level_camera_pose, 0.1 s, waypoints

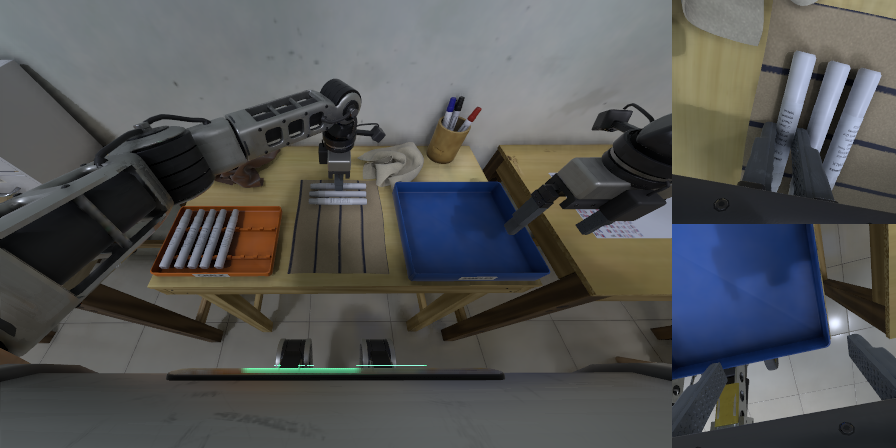R 347 303 199, 0 100 0, 100 0 0, 110. L 7 422 408, 0 100 0, -1 0 -100, 16. Base. Head 0 56. Camera 441, 0 83 56, 100 0 0
R587576300500600500600500500110 L502605352500600500499500400016 B500500500 E500500

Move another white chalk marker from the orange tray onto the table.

L502605351501600500498500400012 E499499
